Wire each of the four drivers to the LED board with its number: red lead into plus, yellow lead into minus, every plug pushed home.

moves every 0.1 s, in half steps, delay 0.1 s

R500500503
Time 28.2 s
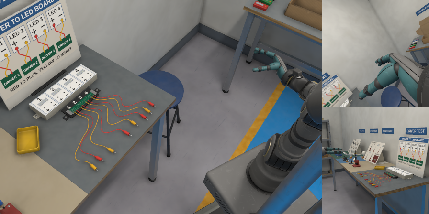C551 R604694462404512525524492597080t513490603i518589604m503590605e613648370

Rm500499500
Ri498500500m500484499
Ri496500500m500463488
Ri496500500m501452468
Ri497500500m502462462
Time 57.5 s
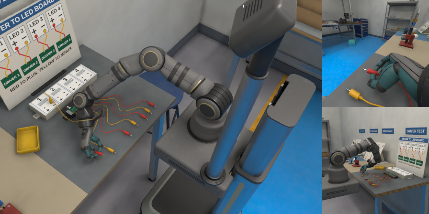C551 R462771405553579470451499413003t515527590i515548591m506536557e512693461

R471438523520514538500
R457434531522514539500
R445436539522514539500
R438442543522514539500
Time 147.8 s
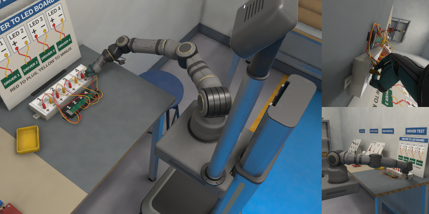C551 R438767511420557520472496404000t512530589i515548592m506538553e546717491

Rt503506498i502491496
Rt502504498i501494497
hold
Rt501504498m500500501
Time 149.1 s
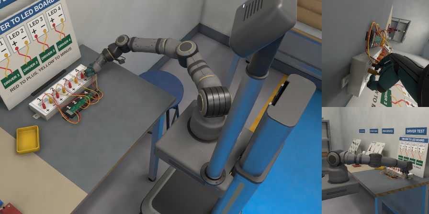C551 R438766510420557521472496404010t515523590i515555591m506536561e547716491

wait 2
R502498499
R506492500
R514484498499498496500
R526470495500498492500t499494501i499506500
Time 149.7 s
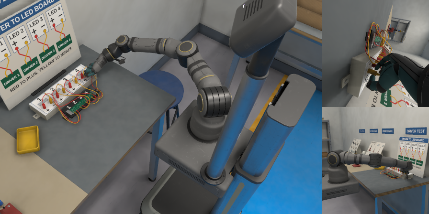C551 R438765510420557520472496404010t514523590i515556591m506537563e548715491

R541454490500498487500t499489501i499511500
R556434486500498485500t498487502i498516503
R574416482500496485500t499484508i499518510
R584404480498496486500t499484512i499518513
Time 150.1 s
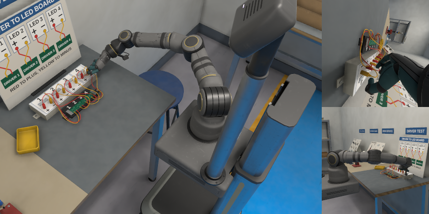C551 R446757509424562520473498404027t513512592i513568593m506537563e556704492

R587400478498496486500t501482511i500517509
R581408478498498486500t502485505i501511503
R565422481500498487500t500491501
R544446487499498490500t499496499i500501500
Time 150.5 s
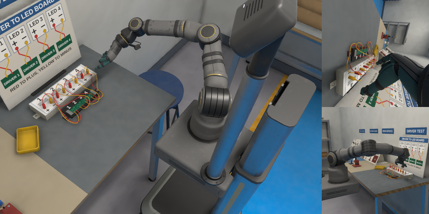C551 R460741505429568518474499403058t514492604i513589604m506537563e568690489

R523470493
hold
hold
hold
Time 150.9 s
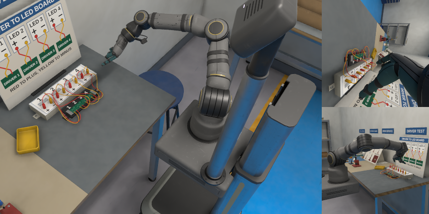C551 R464736504432571518475500403060t513490603i513589604m506537563e570686488

hold
hold
hold
hold
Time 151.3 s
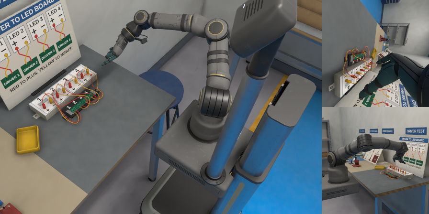C551 R464736504432571517475500403060t513490603i513589604m506537563e570686488

hold
hold
hold
hold
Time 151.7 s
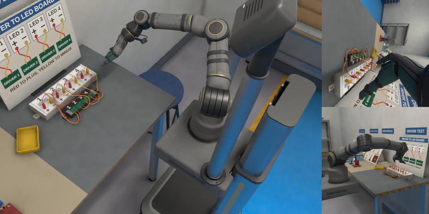C551 R464736504432571517475500403060t513490603i513589604m506537563e570686488

done
